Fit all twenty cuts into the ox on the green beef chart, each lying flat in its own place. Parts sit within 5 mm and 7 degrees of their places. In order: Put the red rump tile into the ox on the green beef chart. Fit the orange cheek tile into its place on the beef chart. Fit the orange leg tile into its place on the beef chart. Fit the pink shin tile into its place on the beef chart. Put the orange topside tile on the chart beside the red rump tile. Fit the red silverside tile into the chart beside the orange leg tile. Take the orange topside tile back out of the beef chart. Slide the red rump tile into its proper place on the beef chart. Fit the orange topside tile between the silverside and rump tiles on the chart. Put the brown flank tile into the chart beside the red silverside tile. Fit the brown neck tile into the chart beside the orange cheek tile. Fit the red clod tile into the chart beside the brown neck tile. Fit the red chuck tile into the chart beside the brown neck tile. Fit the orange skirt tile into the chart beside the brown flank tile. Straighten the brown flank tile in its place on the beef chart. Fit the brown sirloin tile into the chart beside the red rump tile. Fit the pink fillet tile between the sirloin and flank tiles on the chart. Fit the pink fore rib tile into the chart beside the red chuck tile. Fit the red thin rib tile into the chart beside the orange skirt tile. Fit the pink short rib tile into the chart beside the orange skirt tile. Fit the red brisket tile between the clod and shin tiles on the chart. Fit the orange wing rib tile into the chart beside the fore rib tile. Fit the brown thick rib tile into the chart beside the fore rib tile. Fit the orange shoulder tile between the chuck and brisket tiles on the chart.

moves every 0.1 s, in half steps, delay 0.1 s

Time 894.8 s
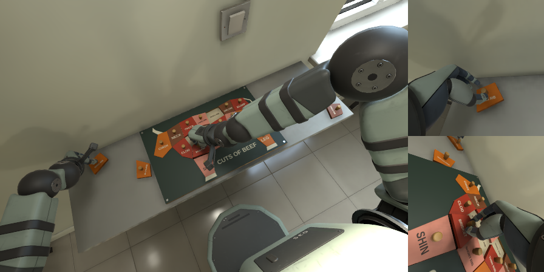C566 R485654311498600498418500558004t513527605i514549606m506537560r491534553e551551297 L390654302512596525591500458014t512479605i513442606m505463562r492466555e419589214

R501508498 L502518501i500506500
R503508499 L503512499t500494500i501507500
R504508497t501502499i500498499 Lt500494500i501507500
R504506497t500501500i500499500 Lt500495500i501507500
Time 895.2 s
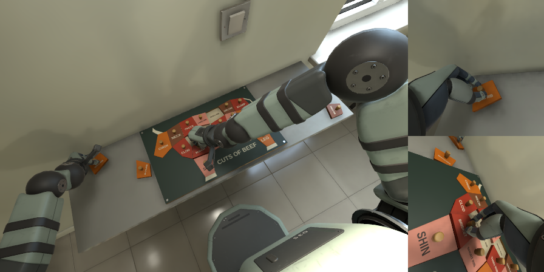C566 R485656311498600498418500558004t513527605i514549606m506537560r491534553e550552297 L389657302512596525591500458004t513473605i513449606m505463562r492466555e419590214

R504506497t500499500i500501500 Lt500497499i500504499
Lm500500499r500500499
R504500497t500499500i500501500 Lm500500498
Rt500499500i500502500 Lr500500498
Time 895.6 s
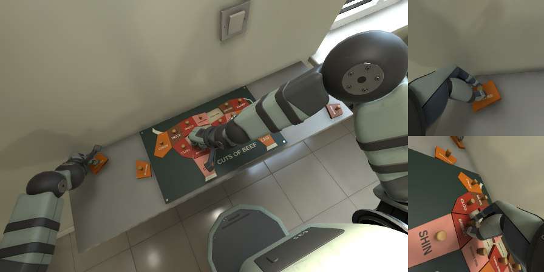C566 R485657311498600498418500558005t513526605i514550606m506537560r491534553e550553297 L389657302512596525591500458003t512473605i513450606m505463562r492466555e419590214

Rt500497500i500504500
Rt500494500i499509499m500500501r500500501
Ri499507499r500500502
Rt500497500m500500502
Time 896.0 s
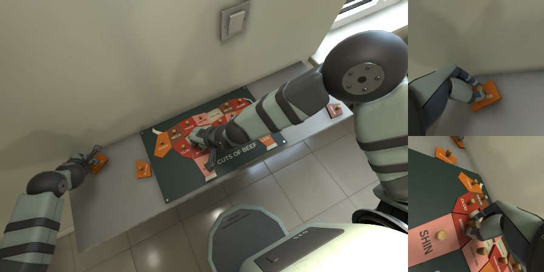C566 R485657311498600498418500558012t513522605i513556606m506537560r491534553e550553297 L390657302512596525591500458003t512473605i513450606m505463560r492466553e419590214

R503496499i500501500 L503494499
R503482499t500501500 L504474500
R503468499500502500500i500499500 L509452500
R507464499500504500500 L518446505500502500500
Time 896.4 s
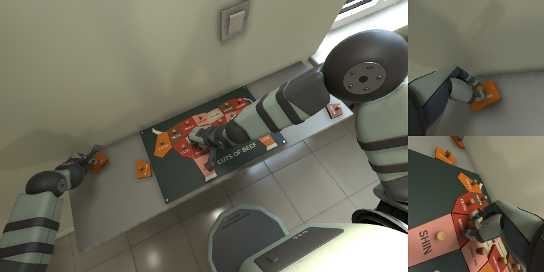C566 R485655311498600498418500558014t513520605i513558605m506537562r491534555e551550296 L390654302512596525591500458003t512473605i513450606m505463560r492466553e419588214

R515470501500508500500 L529452509500504500500e502488510
R530480507500514500500r500500501 L551466520498506499500e504494518
R547488514500520500500 L569480527498508499500
R569494519500524500500 L588490535500510500500
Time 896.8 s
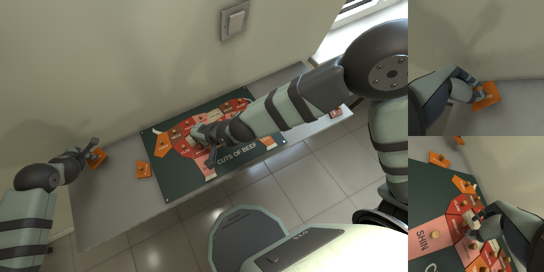C566 R489650312498600498423500564014t513521605i513558605m506537562r491534555e555546295 L397646305513596525589499455003t512473605i513450606m505463560r492466553e420586216

R589496524500528500500 L598494538500510500500
R603498527500530500500 L603498541500508500500
R609500528500530500500e552486516 L603498541500508500500
R613500530501528498500e557488516 L601498540500510500500
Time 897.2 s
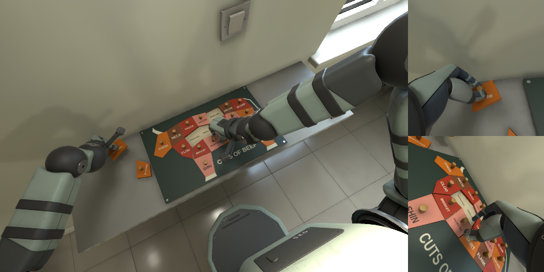C566 R507650317498600498438500578014t513521605i513558605m506537562r491534556e565542296 L417645313515596524586500449003t512473605i513450606m505463560r492466553e423583226

R613500530501528498500e559490513 L600498542500510500500
R611498529501530498500e560490511 L600500542500508500500
R611498529500530500500e564494511 L603498541500508500500e535498571
R611500529500530500500e570496510 L603498541500510500500e541498569
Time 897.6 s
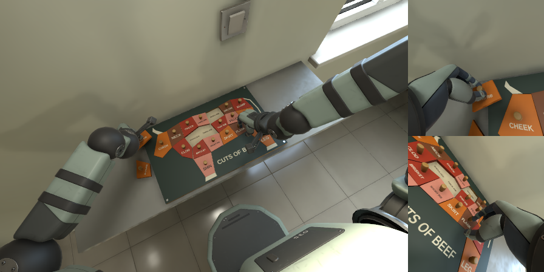C566 R530649324499600499455500589014t513521605i513558605m506537562r491534556e578540299 L438645322516596523583500444003t512473605i513450606m505463560r492466553e429581240

R614500528500530500500 L601498540500510500500e547498570
R613498530501530498500 L601498540500508500500e552496568
R611498529501528498500 L601498540500508500500e560486566
R611500529501528498500 L600498542500508500500e568480563
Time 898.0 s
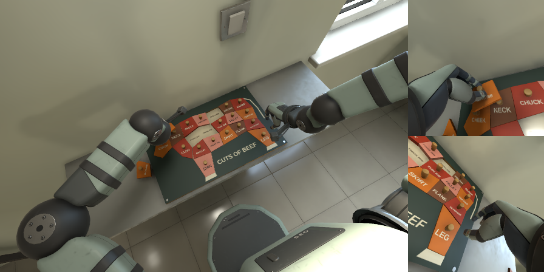C566 R554649331499600499476500597014t513521605i513558605m506537562r491534556e595540299 L459645331518596521579499438003t512473605i513450606m505463560r492466553e440580254

R611500529500530500500 L598496541500510500500
R611498529498530499500 L599496539500510500500
R609498528499530497500 L598498538501508498500
R609498528501530498500 L592500535501508498500
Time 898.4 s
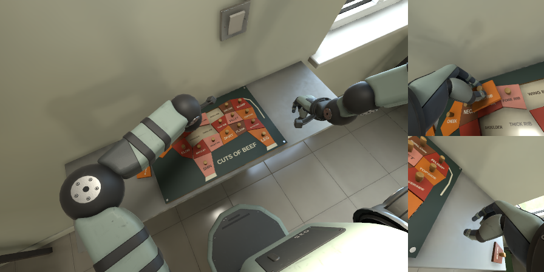C566 R577650337499600499497501600014t513521605i513558605m506537562r491534556e613542295 L480645340519596520574499433003t512473605i513450606m505463560r492466553e455577265

R608498527501530498500 L582500532500510500500
R608498527501530498500 L566502526500508500500
R606498526501528498500e526500480 L549504519502506501500
R596500524500528500500e493488492 L528514510503504499500
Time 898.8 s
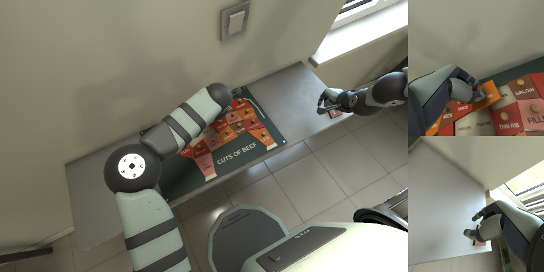C566 R600650344499600499518501598014t513521605i513558605m506537562r491534556e624544290 L497646346520596518570499429003t512473605i513450606m505463560r492466553e467578271

R584500522501528498500e469484506 L513522505501504498500
R561506517501526498500e464494522 L503526499
R539514512501520498500e464502529 L499524497
R520518504500512500500e471506530 L499514497
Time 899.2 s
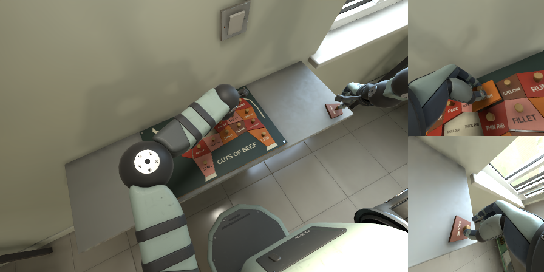C566 R615651348500600499535500594014t513521605i513558605m506537562r491534556e620541291 L500650348521596518569499427003t512473605i513450606m505463560r492466553e468581272

R510516498500506500500e478508525
R502508496
hold
hold
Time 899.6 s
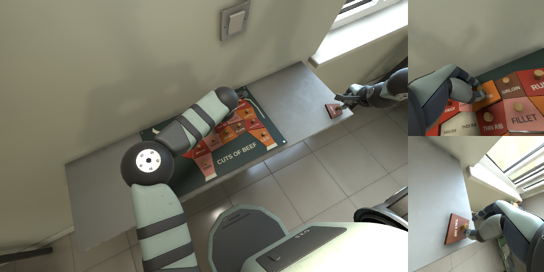C566 R618654349500600499541501591014t513521605i513558605m506537562r491534556e615542295 L500652348521596518569499427003t512473605i513450606m505463560r492466553e468582273

hold
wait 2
L497498496
R496498495 L496498495
hold
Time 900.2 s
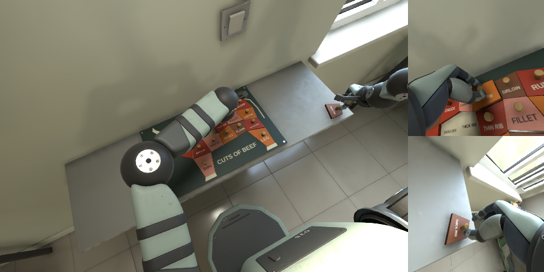C566 R618654349500600499540501591014t513521605i513558605m506537562r491534556e615542295 L500652348521596518569499427003t512473605i513450606m505463560r492466553e468582273

hold
hold
R499508497 L501502498499500502500
R497520496t500503500i500499500 L503506499498500504500
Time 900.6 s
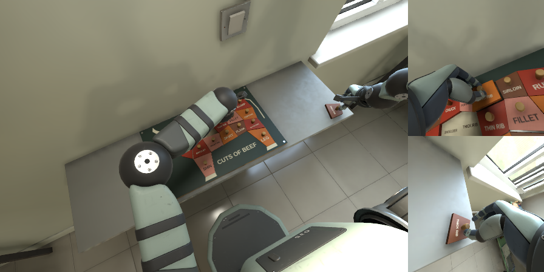C566 R617654349500600499540501591014t513521605i513558605m506537562r491534556e615542295 L499652348521596518569499427003t512473605i513450606m505463560r492466553e468582272

R499524497t500506500i500495500 L501508498
R499520497 L501508498
R499510497t500506500i500495500 L499510497
Rt500506500i500495500 L499508497500500500500t501498499i500502499
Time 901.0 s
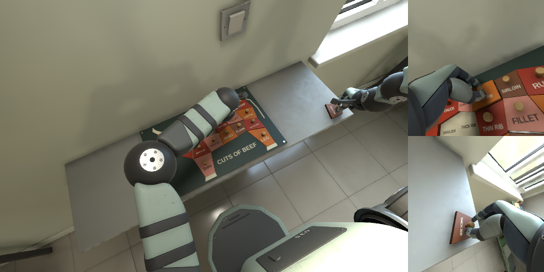C566 R617659349500600499540501591007t513526605i513554605m506537562r491534556e616546299 L500654348520596517569499427003t512473605i513450606m505463560r492466553e470583273

Rt500506499i501495500 L499506497t500499500i500501500
Rt500503500i500498500 L498504499t500501500i500499500
Rt500503499i500497499m499500499r500500499 L498502499e501512503
Rr500500498 Lt500501500i500499500
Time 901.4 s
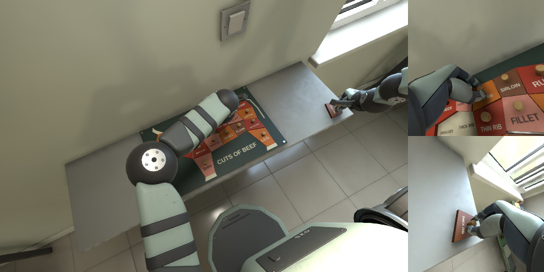C566 R617659349500600499540501591003t513529605i513552606m506537562r491534556e616546299 L500655348520596517569499427005t512474605i513450606m505463560r492466553e470584273

Rm500500498 Lt500501500i500498500
Lt500503500i499497500
Lt500506500i499493500m500500501r500500501
hold
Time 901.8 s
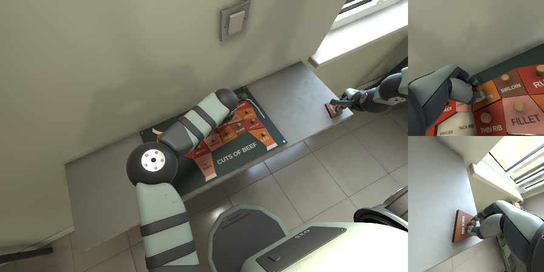C566 R617659349500600499541501591003t513529605i513552606m506537560r491534554e616546299 L500655348520597517569499428008t512476605i513448606m505463560r492466553e469585273

Lt500503499i500495499m500500502r500500502
hold
hold
R497482496 L499486497
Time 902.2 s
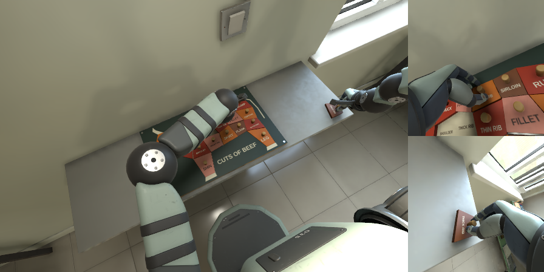C566 R617659349500600499541501591003t513529605i513552606m506537560r491534554e616546299 L500655348520597517569499428014t512480604i513442605m506463562r492466555e469585273

R497458496500498500500 L499470497t500499500
R488448493501490498500e486464467 L497464494
R475450491501480498500e475464471 L494466490499500502500
R451462490500470500500e456468481 L484474483496500503500
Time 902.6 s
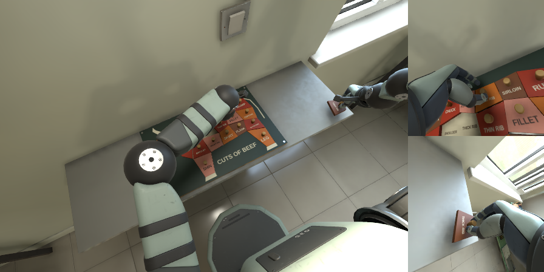C566 R616652348501600499536500593003t513529605i513552606m506537560r491534554e613539293 L499650348520597517569499427014t512479604i513442605m506463562r492466555e469581273

R429474489500462500500e450474492 L471484473496498503500i500501500
R408488485500458500500e458486498 L453494461495498504500e465478481
R392494482500458500500e467494503 L438496447494500506500e451470472
R386498481502458501500e467498507 L427496437494500506500e443470463
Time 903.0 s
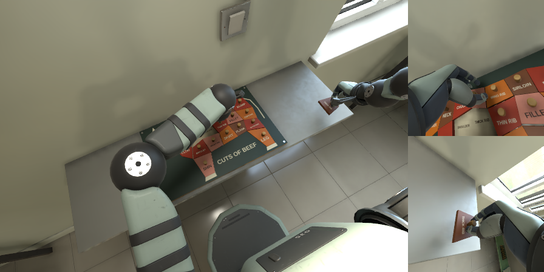C566 R603648347501600500513500599003t513529605i513552606m506537560r491534554e605535291 L494648343517597515569499428013t512479604i513442605m506463562r492466555e465578270

R386498481502458501500e462500512 L420496428494498506500e440466455
R384498480500458500500e459500513 L417498427494498506500e438470449
R386498481500458500500e457502513 L417498427494500506500e436482446
R386498481500458500500 L416500428493500505500e435494443
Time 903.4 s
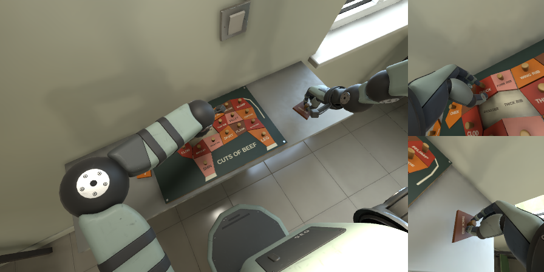C566 R576647342501600500479500598003t513529605i513552606m506537560r491534554e595534293 L475647328512599511570500428013t512479604i513443605m506463562r492466555e448570258

R385498482502458501500 L416500428493498505500
R385498482502456501500 L416498428494498506500
R388498481500458500500 L418496428494500506500
R389498480499458502500 L420498428494500506500
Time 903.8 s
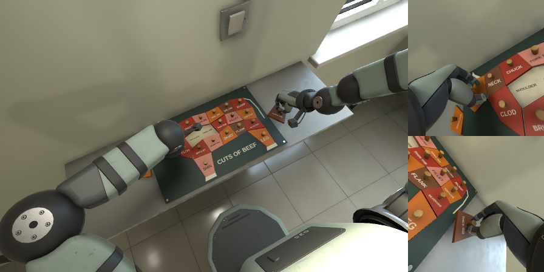C566 R552648339500600501450500587003t513529605i513552606m506537560r491534554e585536295 L457647313508599507570500429013t512479604i513443605m506463562r492466555e435569243

R386498481501458503500 L420498428494498506500e451510422
R388498481502458501500 L424500435494498506500e458514426
R387498483502458501500 L433502442494500506500e467512433
R387498483499458502500 L449508455494500506500e478514452
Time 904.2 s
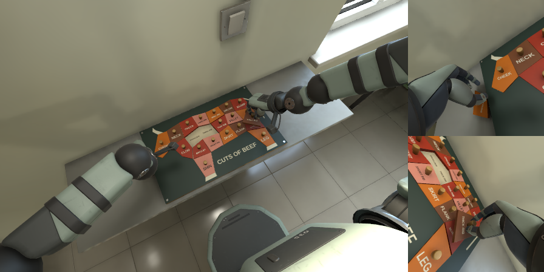C566 R531648335500600501429499570003t513529605i513552606m506537560r491534554e577538296 L442647300504600504571500429013t512479604i513443605m506463562r492466555e428570231

R389498482499458502500 L467514469494498506500e486516475
R394498482502458501500 L483518482
R402500484502458501500 L493518492
R419502487501460503500 L500512496
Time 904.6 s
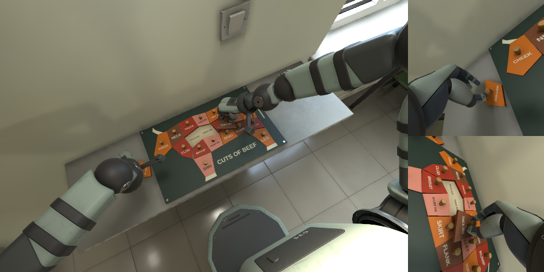C566 R504647331499600501409499542003t513529605i513552606m506537560r491534554e563544298 L433650293500600500571500430013t512479604i513443605m506463562r492466555e424574223

R439504488499464502500
R463510492499474502500 L504498500
R481520497501484503500
R494526499502492501500
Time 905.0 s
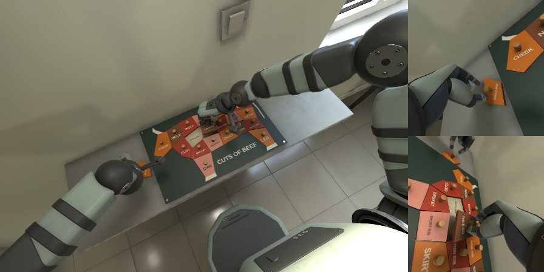C566 R492649330498600500402498520003t513529605i513552606m506537560r491534554e559550301 L433652293500600501571500430013t512479604i513443605m506463562r492466555e424574223

R498524499500496500500
R501516498
R503506499
hold
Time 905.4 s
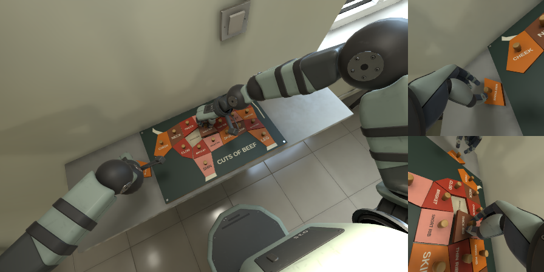C566 R491654330498600500402498517003t513529605i513552606m506537560r491534554e557553303 L433652293500600500571500430013t512479604i513443605m506463562r492466555e424574223

hold
hold
hold
R506498501 L504498500
L507498499
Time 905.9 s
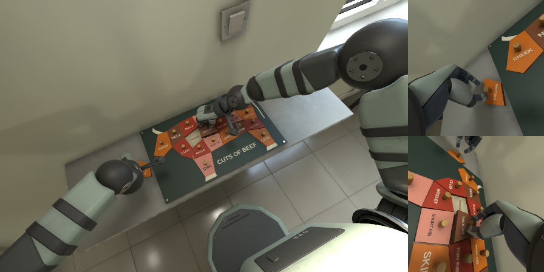C566 R491654330497600500402497517003t513529605i513552606m506537560r491534554e557553303 L433652293500600501571500430013t512479604i513443605m506463562r492466555e424574223

hold
hold
hold
R505502498496500500500 L502510501498500499500
R505504498493502501500 L503520504
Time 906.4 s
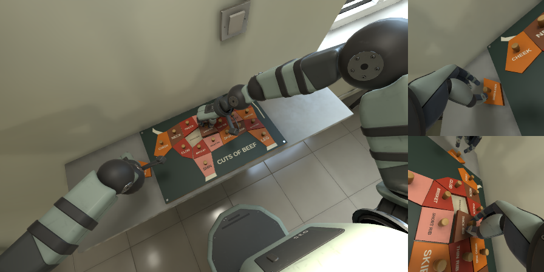C566 R492654330497600500402498517003t513529605i513552606m506537560r491534554e558553303 L434652293500600500571500430013t512479604i513443605m506463562r492466555e424574224

R504504500494502499500 L504526502t500496500i500504500
L503522499
R503504499 L502512496i500504500
R502506496 Lt500497500i500504500
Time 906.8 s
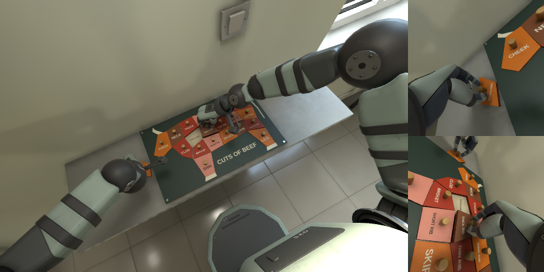C566 R492655330498600496402499518003t513529605i513552606m506537560r491534554e558554304 L434657294501600499571499430009t512476604i513446605m506463562r492466555e424576226

R504508497 L503498499t500497500i500504500
R503508499 Li500504500
R503508499 Lt500497500i500504500
R503506499 Lt500500501i500502500
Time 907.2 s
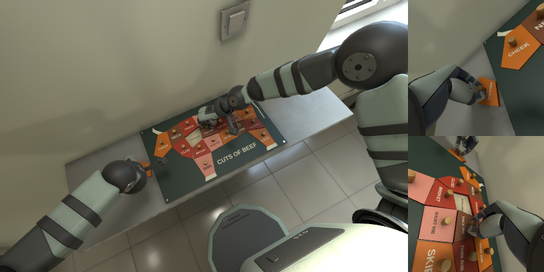C566 R492657330498600496402499518003t513529605i513552606m506537560r491534554e557556305 L434657294501600500571499430004t512473604i513449605m506463562r492466555e424576226

Lt500499500m500500499
Lt500497499i500503499m500500498r500500499
Lt501496499
L503500499499500502500r500500498
R503498499499502502500 Lm500500499
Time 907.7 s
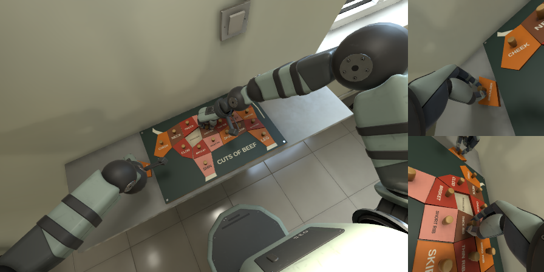C566 R492658330498600496402499518003t513529605i513552606m506537560r491534554e557556305 L434657294501600500571499430004t513473604i513450605m506463561r492466554e424576226

L503498499
hold
Rt500502499i500498499r500500499 L503494499
Rt500501500i500499500r500500499 L504476500500502500500
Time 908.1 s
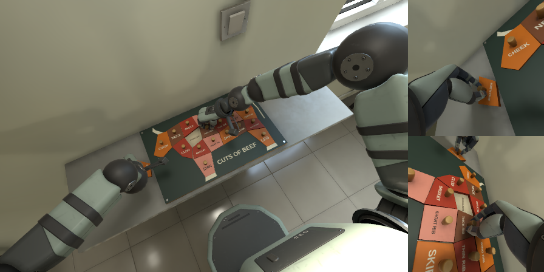C566 R492657330497600496402498519003t513529605i513552606m506537560r491534554e558556305 L434657294500600499571499430003t513473604i513450605m506463560r492466553e424576226

Rt500499500i500501500r500500501 L506454501500506500500
Rr500500501 L515448506500514500500
Rt500499500i500501500 L525454513500522500500
Rt500499500i500501500 L542466524500532500500
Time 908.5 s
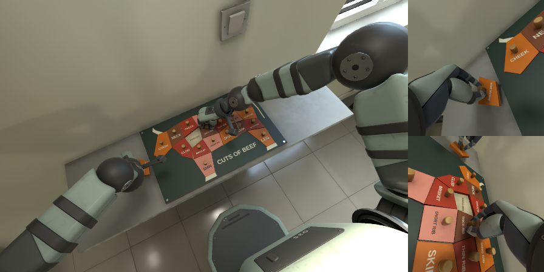C566 R492657330497600496402498519004t513528605i513553606m506537560r491534554e558556305 L435649295500600499566499425003t513473605i513450605m506463560r492466553e425572223

Rt500497500i499503500 L557478534500540500500
R503496499t500493500i500506500m500500501 L570488544500542500500e507502529
R503490499i500505500r500500501 L579494551502542501500
R503472499i500503500 L584498551502544501500
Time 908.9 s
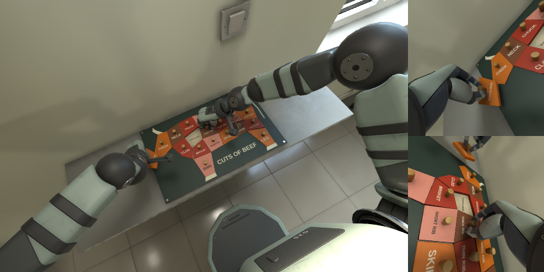C566 R492657330497600496402498519010t512524605i513556606m506537561r491534554e558555305 L447645303500600499543499410003t513473605i513450605m506463560r492466553e427571229

R505452498m500500501 L584498551500544500500
R508442497 L582498550501542498500
R513442500 L582498550501542498500
R526448507t500497500i500503500 L577498547500542500500
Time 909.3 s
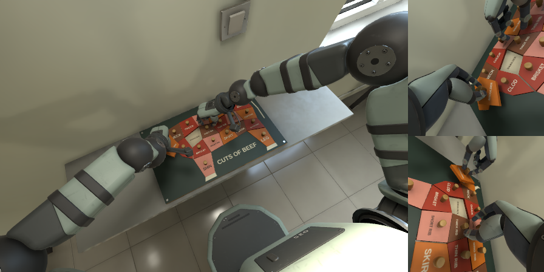C566 R493648330497600496402498519014t512521605i513558606m506537562r491534555e561548301 L464645313500600499513499401003t513473605i513450605m506463560r492466553e432570239

R544454512501500498500t500493500i500507500 L571498545500542500500e524512544
R567462519t500490500i500510500 L558500535503538499500
R584468526 L542506524503534499500
R596476528500502500500 L527514514500524500500
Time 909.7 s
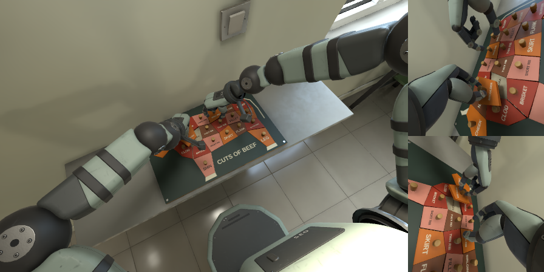C566 R503639333498600496402499519025t512514605i513565606m506537562r491534555e571542299 L478645322500600500484500401003t513473605i513450605m506463560r492466553e436572246

R602482529 L515522506500514500500
R605490533 L506526501
R605496533503500499500 L501524498500502500500
R605500533 L499516497
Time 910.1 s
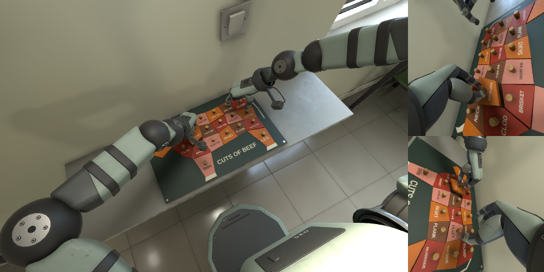C566 R524636340498600497402498520029t512511605i513568606m506537562r491534555e586540300 L481650324499600500475500403003t513473605i513450605m506463560r492466553e436575248

R603498532 L499504497
R603498532501502498500
R603498532
R604500530
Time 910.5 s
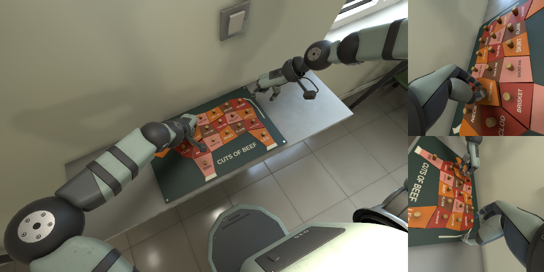C566 R546636348498600498402499521029t512510605i513568606m506537562r491534555e599541300 L480651324500600500474499403003t513473605i513450605m506463560r492466553e436575248

R603500532
R603498532501500498500
R603498532
R593498529501502498500
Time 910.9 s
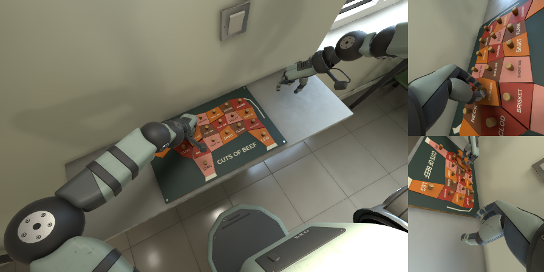C566 R568636355499600499402499521029t512510605i513568606m506537562r491534555e609544300 L481651324500600500474499403003t513473605i513450605m506463560r492466553e436575248

R581498522
R557498516 Lt499497499
R536498510
R517498502
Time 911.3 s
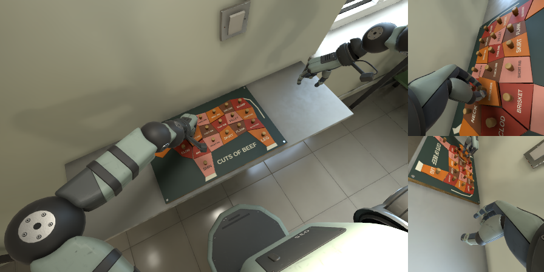C566 R583636360499600499402499522029t512510605i513568606m506537562r491534555e615547300 L481651324500600500474499403003t513473604i513450605m506463560r492466553e436575248

hold
hold
hold
hold
hold
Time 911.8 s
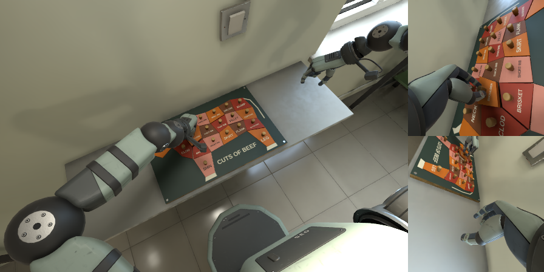C566 R584636360499600499402500522029t512510605i513568606m506537562r491534555e616547300 L481651324500600499474499403003t512473604i513450605m506463560r492466553e436575248

R497498496
R496498495 L497500496
R496498495
hold
hold
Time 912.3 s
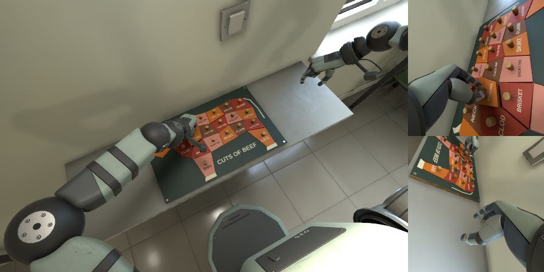C566 R584636360499600499402500522029t512510605i513568606m506537562r491534555e615547300 L480651324500600500474499403003t512473604i513450605m506463560r492466553e436575248

hold
L499500497502498496500
L499500497503496495500
L499502497
L499502497t501497499
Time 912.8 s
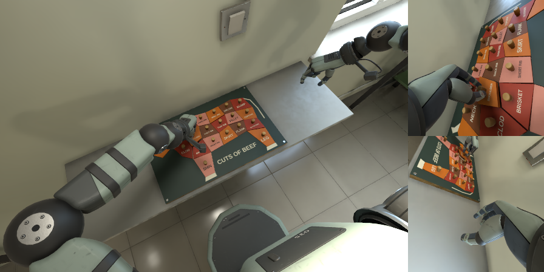C566 R584636360499600499402500522029t512510605i513568606m506537562r491534555e615547300 L480652324502600501476501403003t512473604i513450605m506463560r492466553e435576247

L499506497
L499508497
L499508497
L499508497
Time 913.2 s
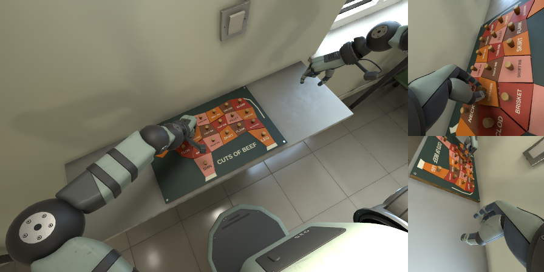C566 R584636360499600499402500522029t512510605i513568606m506537562r491534555e615547300 L480653324502600501476501403003t512473604i513450605m506463560r492466553e435577247

L499508497
L501506498500498500500
hold
hold
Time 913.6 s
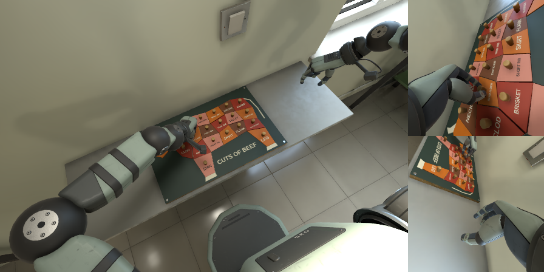C566 R584636360499600499402500522029t512510605i513568606m506537562r491534555e615547300 L480655324502600500477501403003t512473604i513450605m506463560r492466553e435578248

hold
Rt500497500i500503500 Lt500499500i500501500
Rt500494500i500506500 Lt499500500i500501500
Rt500490500i500509500 Lt500501500i500499500
Rt500489500i500511500 Lt500501500
Rt500488499i500511499 Li500498500
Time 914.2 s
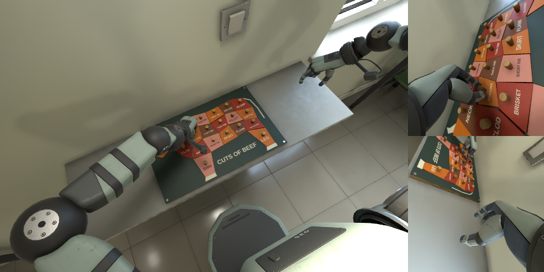C566 R584636360499600499402500522040t512504605i513575606m506537562r491534555e615547300 L481655324502600500477501403005t512474604i513450606m506463560r492466553e435578248

Rt500489498i500511498 Lt501502500
Rt500491498i500508498 Lt500505500i499495500
Li499494500m500500501r500500501
Lt500503500r500500502
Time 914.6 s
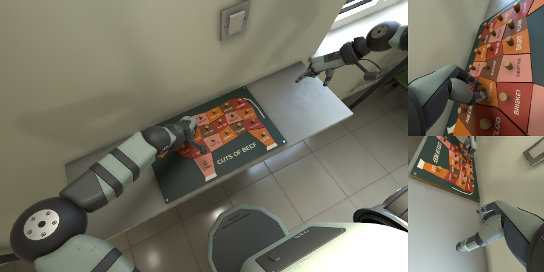C566 R584636360499600499402500522059t512491603i512588604m506537562r491534555e615547300 L480655324502600500477501403009t512477604i513447606m506463560r492466553e435578248

Rt501499500 Li500497500m500500502
hold
hold
hold
hold
